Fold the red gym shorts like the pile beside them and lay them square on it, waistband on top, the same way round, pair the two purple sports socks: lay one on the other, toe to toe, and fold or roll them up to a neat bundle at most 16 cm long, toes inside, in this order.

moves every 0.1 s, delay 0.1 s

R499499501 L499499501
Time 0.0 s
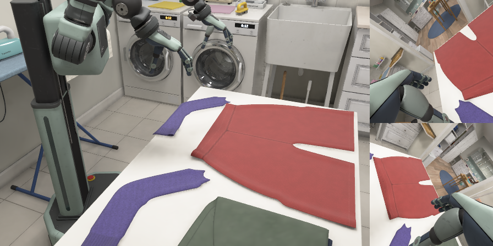C531 R491587460500600499600500504081t513490603i518589604m503590605r489590602e440516510 L529599550500600500400500497081t513510603i518411604m503411605r489410602e457532596

B500500495
B500500483
B500500467
B500500452
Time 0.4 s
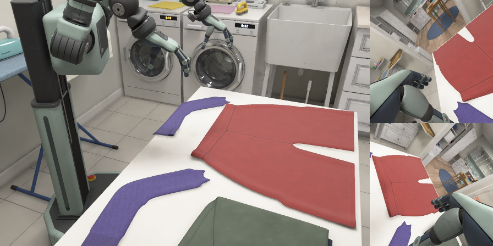C531 R487587456500600499600500499081t513490603i518589604m503590605r489590602e438516508 L529599544500600500400500502081t513510603i518411604m503411605r489410602e459532593

B500500440
B500500432
B500500428
B500500430
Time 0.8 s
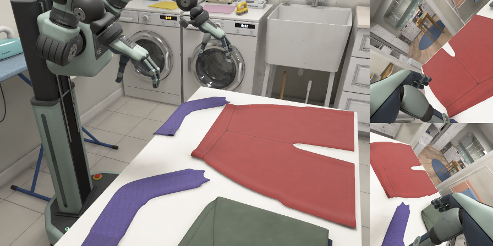C531 R465587439500600500598500480081t513490603i518589604m503590605r489590602e427516500 L523599518500600501402500521081t513510603i518411604m503411605r489410602e464532580

B500500436
B500500446
B500500460
B500500476
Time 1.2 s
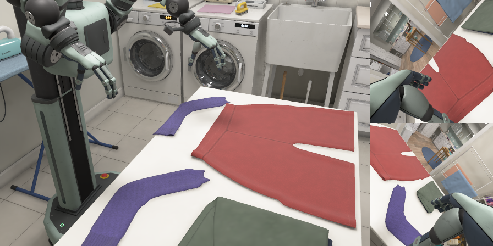C531 R445587428500600500594500465081t513490603i518589604m503590605r489590602e417516495 L515599497500600501407500537081t513510603i518411604m503411605r489410602e466532568

B501500492
B506500500
L500500502 B514499501
B523499500
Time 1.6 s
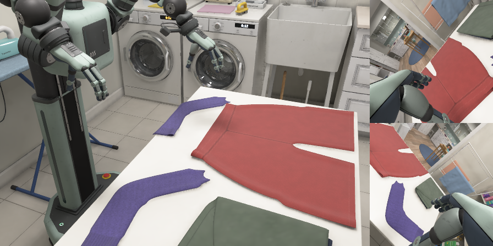C531 R445586427500600499593500463081t513490603i518589604m503590605r489590602e419516494 L516599495500600500407500538081t513510603i518411604m503411605r489410602e469532566

B532498500
B539498500
B545498500
B550498500
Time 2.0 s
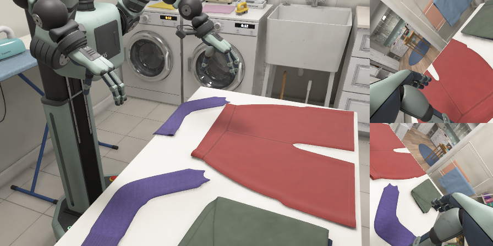C531 R457587421500600500593500463081t513490603i518589604m503590605r489590602e428516489 L528600489500600501407500538081t513510603i518411604m503411605r489410602e479532561

B554497500
B556497500
B557497500
B557497500
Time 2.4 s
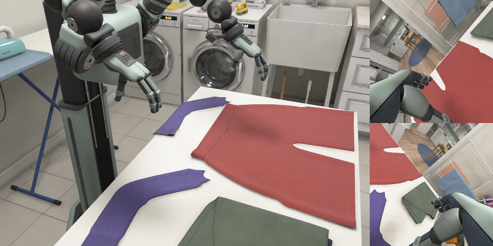C531 R481587410499600500593500463081t513490603i518589604m503590605r489590602e454516477 L552600478500600501407500538081t513510603i518411604m503411605r489410602e504532549

B556497500
B554497500
B549497500
B543498500
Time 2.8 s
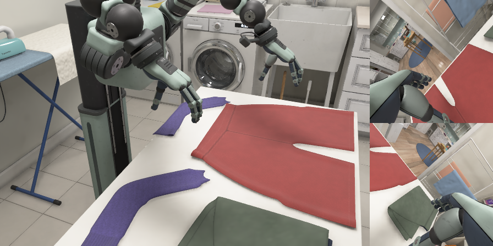C531 R502587401499600500593501463081t513490603i518589604m503590605r489590602e474516468 L572600469500600501407499538081t513510603i518411604m503411605r489410602e525532540

B537498500
B530498500
B522499500
B514500500
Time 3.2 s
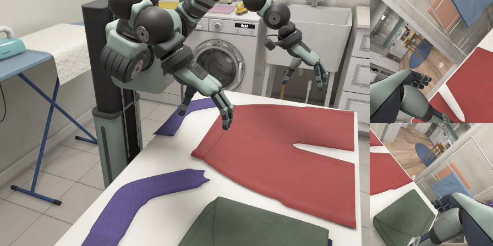C531 R513587396499600500593501463081t513490603i518589604m503590605r489590602e484516463 L583600463500600501407500538081t513510603i518411604m503411605r489410602e535531535

hold
hold
hold
hold
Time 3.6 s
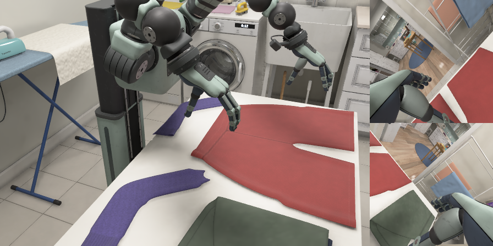C531 R514587395500600500593500463081t513490603i518589604m503590605r489590602e487515462 L585599463500600500407500538081t513510603i518411604m503411605r489410602e538531534

hold
hold
hold
hold
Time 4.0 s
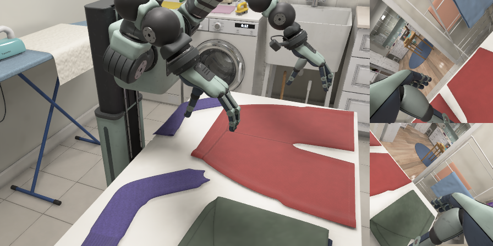C531 R515587395499600500593500463081t513490603i518589604m503590605r489590602e488516462 L586600463500600501407499538081t513510603i518411604m503411605r489410602e538532534

hold
hold
R500500503 L501500503
R503504508500496500500 L506500509
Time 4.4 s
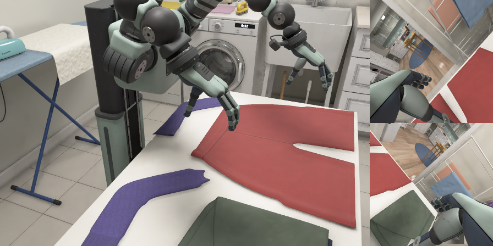C531 R514587395500600500593500463081t513490603i518589604m503590605r489590602e488516462 L585599463500600501407500538081t513510603i518411604m503411605r489410602e538532534

R505508515500493500500m500499500 L512501516r500501500
R506511521500491500500 L515501520t500499500i500501500m500501500
R506512523500490500500m501500500r500499500 L517502522500499500500m500502500r500502500
R507513523500489500500t500501500i500499500m500499500 L518502523t500494502i500504501m500503500r500501500
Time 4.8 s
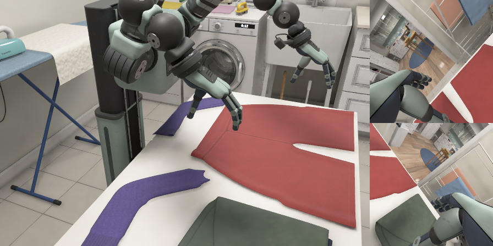C531 R517592402499600500597501475081t513490603i518589604m503589605r489590602e489516463 L592600470500600500407500537081t513509603i518412604m503411605r489411602e542531539

R507513524500488500500 L518502523t500499500i500501500m500502500r500501500
R507514526500488500500t500505501i500497501m500498500 L519503524
R507515527500488500500t500501500i500499500m500499500r500499500 L519504525t500501500r500501500
R508515529500487500500t500499500i500500501 L520504526500499500500r500501500
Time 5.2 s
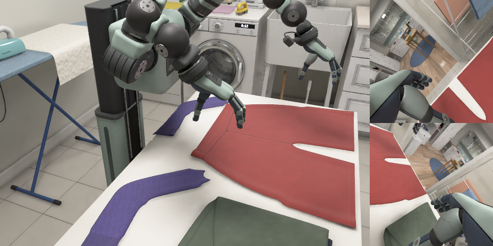C531 R520598412499600500600501492081t513493604i518587605m504588605r489589602e491517465 L600602479500600501407499537081t513508604i518413605m503413605r490412602e546531547

R508515530500487499500t500499500m500499500r500499500 L520504526t500499501i500501501m500501500r500502500
R508516531500486499500t500499500m499500500e504502505 L521505526
R508517532500486500500t500501500i500499500m500499500e502501505 L520505526t500498501i500502501m500502500
R508517533500485500500 L520506526500499499500t500496501i500504501m500501500r500501500
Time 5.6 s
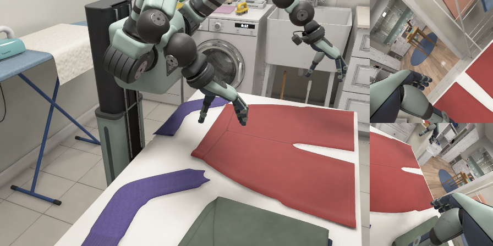C531 R524605425500600500599500512081t513491604i518586605m503587605r490588602e493518468 L609604490499600501407499536080t513507604i518414605m503414605r490414602e550532554

R508517535500485500500r500499500e507503505 L520507526t500488503i500508502m500503501r500502500
R509517536500485500500e505502505 L520508526500499500500t500499500i500500499m500502500
R509517537500484500500t500501500i500502499m500499500e502501504 L520508525t500497501i500499500m500502500r500502500
R508518538500484500500e505503505 L519509524t500488501i500504501m500504500
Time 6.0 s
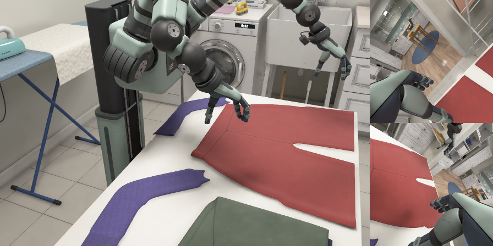C531 R528613440500600500594501534080t513492604i517583606m503587605r490587602e495518470 L617608500500600501406499535072t513501606i518417606m503417605r490416602e554535560

R508518539500484500500t500501501i500502499m500498500r500499500e508505505 L519509523t500502499i500501500m500502500r500502500
R508518539500484500500m500499500e507504504 L518509522500499500500t500499500i500502500
R509518540500485500500t500502501i500504499m500498500r500499500e501501499 L517510521t500493500i500505500m500503500r500502500
R508518541500487500500i500502499m500499500r500498500e497500495 L516510519500499499500t500504499i500497499m500501500
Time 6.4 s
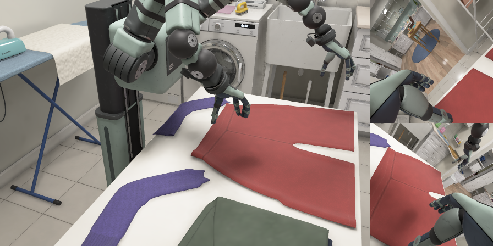C531 R532621456499600499584501555078t513493604i517582606m503585605r490586602e496519472 L625612509499600501406499535064t513497606i518421607m503419605r490418602e557538565

R507518542501488500500t500508502i500501500m500498501r500496500e498499493 L515510518t500505499i500498499r500502500
R506518543500488500500t500501500i500502499m500498500r500499500e502502492 L513510517t500499500i500501500m500502500
R506518544500488500500t500502499i500499499m500496500r500497500e506503491 L513511517500499500500t500504499i500498500m500501500
R506518545500488500500t500500499i500498500r500497500e509505490 L513513516t500501499i500501500r500501500
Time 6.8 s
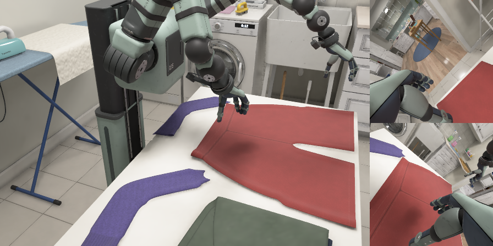C531 R535628475500600499573501568072t513497605i517583606m504582605r490583602e496519470 L632617516500600501406500534064t513497606i518421606m503421606r490420602e560542568

R506518546500487500500t500502499i500500499m500496500r500495500e513509492 L513514515t500497500i500502500m500502500r500502500
R506517545500487500500t500502500r500497500e516511496 L512514514t500503499i500498499m500501500
R505516545500488500500t500504500i500502498m500497500r500497500e518513495 L511514514t500500499i500500499r500502500
R505515543500489500500i500498498e519514494 L510515514t500501500i500499500
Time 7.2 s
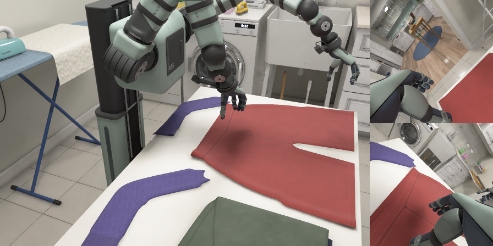C531 R538636494499600499559501580067t513500605i517580607m504578605r490579602e502523467 L637623522500600501406500533066t513500605i518420606m504422606r490422602e563546570

R506513542500489500500t500506500i500503499m500498500e520516499 L510516513t500489501i500506501m500504500
R507513540500489500500t500518499i500496501m500494499r500498500e520517506 L509517511t500499500i500502500m500501500r500501500
R507512538500490500500t500501500i500499500m500497500r500497500e519518506 L509516510t500498500i500501500r500502500
R506511537499493500500t500497500i500498499e518518503 L508516510t501489499i500506500m500503499
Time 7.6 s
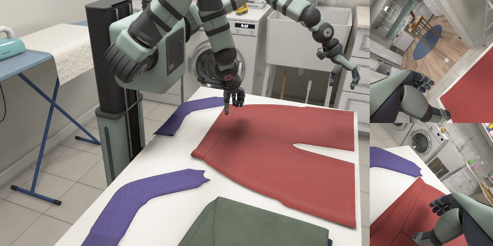C531 R542641511499600499547501588051t513512605i517577607m504574605r490576602e510530469 L642630528500600500406500533060t513496605i518423606m504424606r490423602e565552572

R506510535499495500500t500494500r500498500e518519502 L507516510500499500500t500501500i500500499m500501500
R506510533499495500500i500498499e518520502 L506517508t500501500i500499500m500501500
R506509532499495500500i500496500m500499500r500498500e518522502 L506517507t500506499i500499499r500501500
R506509531498496500500t500501500i500498500e517523502 L505516506t500503499i500501500
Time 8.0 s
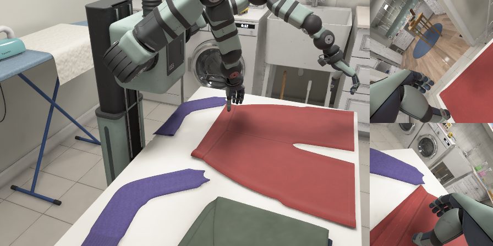C531 R544645524499600498541503591057t513506605i517577605m504574605r490574602e515535470 L645637531500600500405499532057t513494605i518424606m504425605r490424602e567556572

R506508530498496500500t500508500i500496501m500497500e517523502 L505515506i500500499r500501500
R506507528499496500500t500501500i500499500m500499500e515522505 L503515505t500499500i500501500
R506506526499496500500t500501500r500499500e513521508 L503514504t500499500m500501500r500501500
R505506525499496501500t500498500i500498500m500499500e511521509 L502514503i500502500
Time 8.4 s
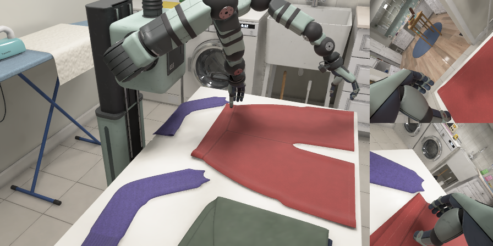C531 R548649538499600495535505594052t513509605i517573605m504572605r490573602e523547472 L648644534500600500405499532057t513495604i518425605m504426605r490425602e569562572

R504505524499497501500i500499500m500498500r500498500e510520509 L502513503r500501500
R504504522499497500500t499500500i501500500m499500500e509520508 L501513502m500501500
R504503519499497499500t500506500i500498500m500499500e507517507 L501511502
R502502512t500500499i500499500e505513504 L500507501
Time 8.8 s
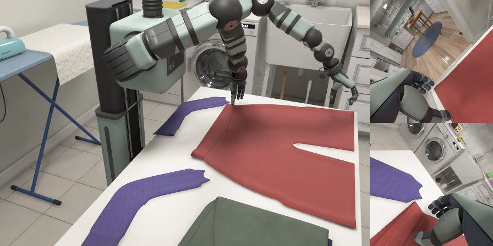C531 R550650547498600494531507595051t513508605i518573606m503571605r490571602e526553475 L649650535500600500405500532055t513495604i518427605m504426605r490426602e570565571

Rt500502500e502506501
Rt500497500i500499500 L498498499
hold
hold
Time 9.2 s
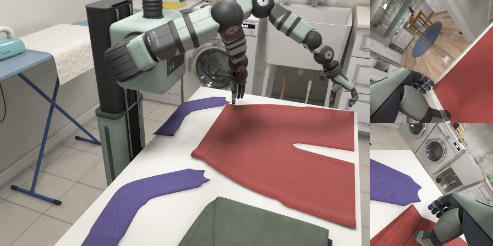C531 R550651548498600493530507595049t513509605i517571606m504571605r490571602e527555476 L649651535500600500405500532055t513495604i518427605m504427605r490426602e571567571

hold
R499499499
L498498499
hold
R498499499
hold
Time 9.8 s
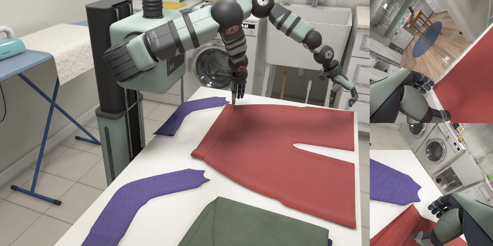C531 R550651548498600493530507595050t513508605i517571606m504571605r490571602e527555476 L649651535500600500405500532055t513495604i518427605m504427605r490426602e571567571

L498499500
R499500500 L498500500
R498503501 L497502499
R497505501500500501500e504509499 L497504498
R497505501e504509497 L497505498500499499500
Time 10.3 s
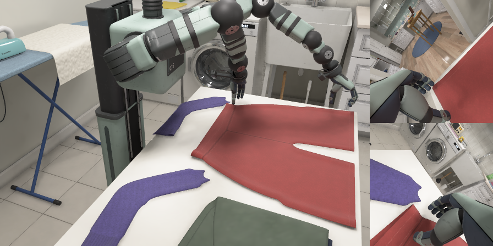C531 R550652549498600493530507595050t513508605i517571606m504571605r490571602e528557476 L649652535500600500405500532055t513495604i518427605m504427605r490426602e571567571

R497504501e504510497 L497505498
R497505501e503509498 L496505498
R497505501e503509498 L497504499
R498505500 L498504500
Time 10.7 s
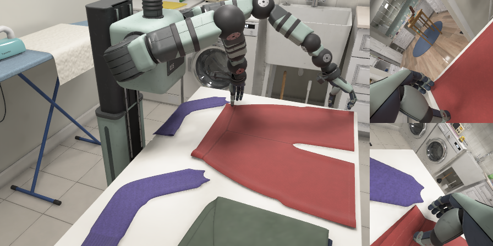C531 R549654549497600493531507595050t513508605i517571606m504571605r490571602e529560476 L648654534500600500405500531055t513495604i518427605m504427605r490426602e571568571

R499505500 L498505500
R499505500e503509498 L498505500
R499505500e504511496 L499505499
R499505499e504512496 L499504499
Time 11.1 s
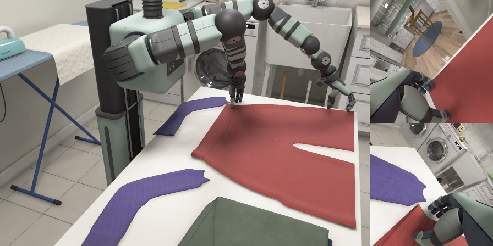C531 R549656549497600493531507595050t513508605i517571606m504571605r490571602e530563475 L648656534500600500405500531055t513495604i518427605m504427605r490426602e571570571

R499505499e503510496 L498504499
R498505500e502509497 L498504500
R499504500e502509496 L499503500
R499499499e500500500 L499498500
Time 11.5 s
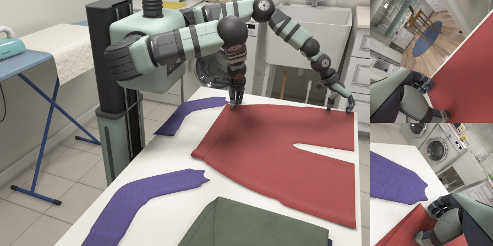C531 R549658549498600493531507595049t513508605i517570605m504570605r490571602e531567473 L648659534500600500405500531055t513495604i518427605m504427605r490426602e572571570

hold
hold
hold
hold
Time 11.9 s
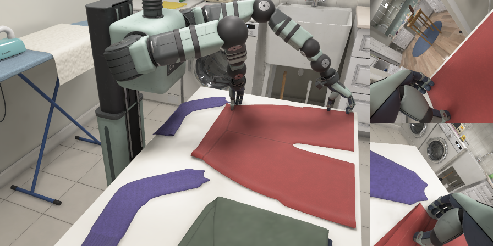C531 R549658549497600493531507595049t513508605i517570606m504570605r490571602e531566474 L648658534500600500405500531055t513495604i518427605m504427605r490426602e571571570

hold
R498500500
R498501500 L498500500
R498502499 L498501500
R498502499 L499503500
R498502499500499500500i501501500 L499503500
R498503499 L499503499
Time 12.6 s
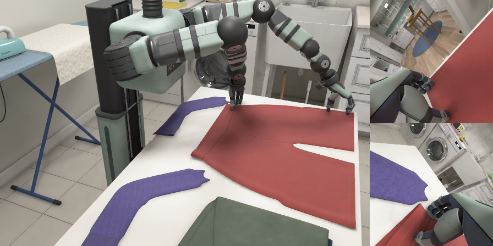C531 R549658549498600494530507595049t513508605i517570605m504570605r490571602e531566474 L648659534501600500405500531055t513495604i518427605m504427605r490426602e572572570

L498503500
R498502499i501502500m499501500 L498503500
Rm499502500 L498504500
Lm500499500
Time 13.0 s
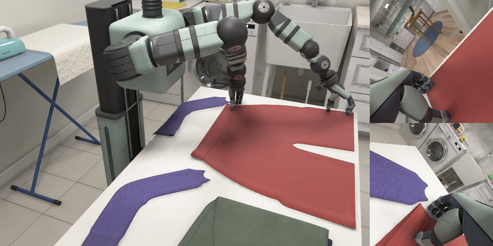C531 R549658549498600494530506595050t513508605i518570605m503570605r490571602e531566474 L648660534501600500405501531056t512495604i518427605m503427605r490426602e572572570

hold
Rm500501501
Lt500499501i500500501
Rm501501501
Lt500498501
R499503498500500500500t500502500i500499500m501500500r500497500 Lt500499500i500499500m500500501r500504500
R498503497501500500500t500509500i499495500m500498500r500494500 L497503501t501486499i500506499m500504500r500506500
R498502496502500500500t501518498i499490500m500495500 L496503501t502474496i500514499m500508499
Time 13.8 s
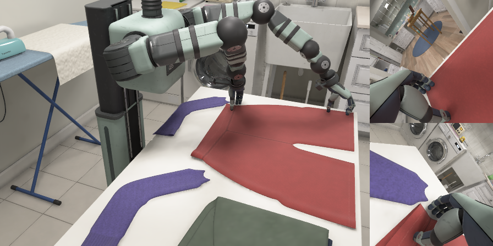C531 R549658549498600495530505595049t513509605i518571605m503570605r490570602e531567473 L648660534501600500405501531055t512495605i517427606m503427605r490428602e572572570

R498502496502500499500t502528494i499483498m500491499r500496500 L496503501t503465492i500519497m500511498r500503500
R498502496t502525493i500484497m500489498r500495500 L496503501t503467490i500520496m500513498r500505500
Rt501513496i500489498m500491499r500492500 L496503501t501482494m500511499r500508500
R498501498500500500500t500501501i500495500m500494500r500491500 L496502502t500495499i500507499m500506500r499506500
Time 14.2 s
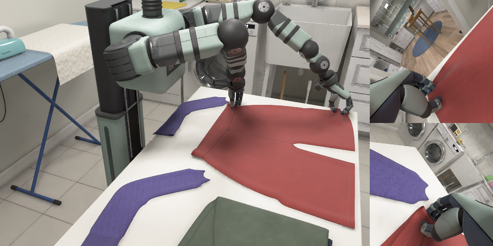C531 R549659548499600497530503595010t514535600i517554603m503561604r490563602e531567471 L647660534501600500405501531006t515462598i517446603m503440603r490434602e572572571

R498501498t500494503i500500501r500492500 L496502502t499507503i500500501m500502501r500504500
R498502497t500494503r500496500 L496502501t498518506i500493502m500496502r500501500
R498502497t499492503i500502501m500500501r500499500 L496502501t498517505i500494502m500497502r500502500
R498503497500500500500t499489503i500504501m500502501r500503500 L495503501500500501500t498517504i500494502
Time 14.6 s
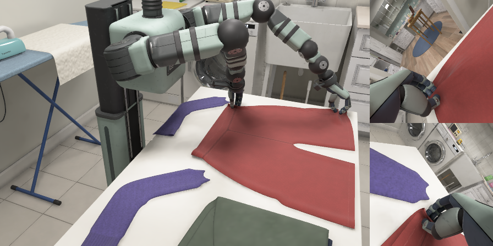C531 R549659548499600498531502595010t514533602i517553604m503556604r490555602e531567470 L647660534501600500405501531014t514470602i517445604m503443604r490439602e571571571

R498503496t499490503i500502501m500500501r500501500 L495504502i500498501m500500501r500503500
R498503496t499490503i500502501 Lt499510502r500503500
R499503496i501502501m500500501 L496504502r500500501
R499503496t500495501i500498500m500497500r500498500 L495504502t500499500i500503500m500504500r500502500
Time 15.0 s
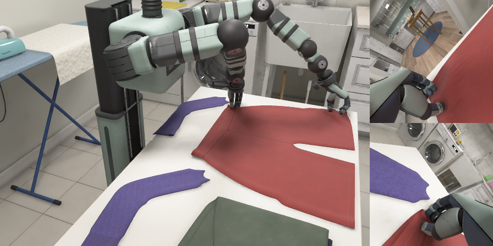C531 R548659547499600498531502595015t513528603i517556605m503557605r490557602e531567469 L646660535501600499405501531025t512479605i517442605m503442605r490442602e571571572

R498503496t500503499i500496499r500495500 L495505502t501491498i500505499m500503499r500506500
R498503496t501512496i500491497m500495498r500494500 L495505502t502479494i500512497m500506498
R498502496t503522491i500486495m501493497 L495504502t504469487i500517494m500508497r500505500
R499502497t504525488i499485494m501492497 L496503502t503473487i500516494m500508497r500503500
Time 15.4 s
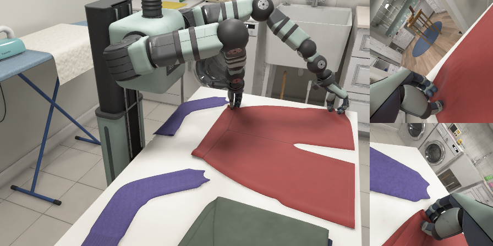C531 R548659546499600498531502595006t513533602i518550604m503553604r490552602e531567469 L645660535501600499405501531008t513468602i517448604m503446604r490447602e571570573

R499502498i499487495 L496503502t502480490i499514495m500507498r500503500
R498502497t503519490m500493498r500498500 L496503502
Ri500485494m500493497 L495503502t502481490i499515494m500507498r500502500
R498502496t503519489i500484494m500492497r500498500 Lt503480490i500516494m501507498r500503500
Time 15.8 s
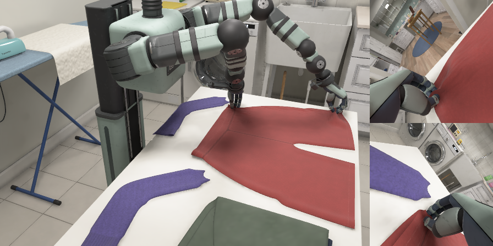C531 R548659546499600498531502595000t513539600i517550604m504552604r490550602e531567468 L644660535501600499405501532001t513463601i517449604m503449604r490450602e571570573

Rt503519489r500498500 L496504502t503480489i500517493m501508497
R498503497i498483493m500491497
Rt503520489r500498500 L496504501t502479489i497518493m500509497r500502500
hold
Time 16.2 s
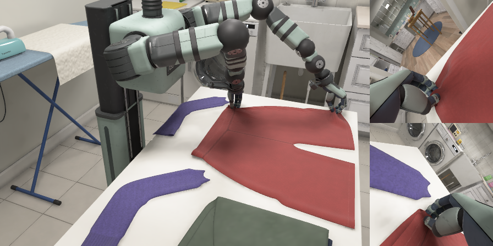C531 R548659545499600498530502595000t513539600i517550604m503551604r490548603e531567468 L644660535501600499405501531001t515462601i520449604m504449604r490453602e571569574

Ri500483493
Rm501491496r500498500 Lt504479488i502519492r500501500
Ri501482493 Lt504478488m501509497
Lm501509496
